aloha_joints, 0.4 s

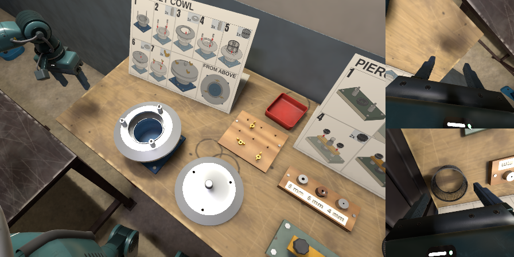R joints 108 77 -113 56 96 -88 -7, 405 -659 89, 0 -1 -100, 26 97 -1, 109. L joints 116 52 -122 85 -73 82 -143, 508 342 119, -1 0 -100, -17 99 0, 68. Torso joints 370. Base. Camera 205 -221 690, 43 23 -87, 38 -92 -5
[2.030, 0.909, -2.122, 1.492, -1.276, 1.428, -2.491, 0.62, 1.886, 1.348, -1.965, 0.981, 1.671, -1.536, -0.119, 0.99, 0.370, 0.000, 0.000, 0.000]

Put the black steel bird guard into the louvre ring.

[2.030, 0.908, -2.122, 1.492, -1.276, 1.428, -2.491, 0.62, 1.843, 1.349, -1.969, 0.983, 1.688, -1.492, -0.119, 0.99, 0.370, 0.000, 0.000, 0.000]
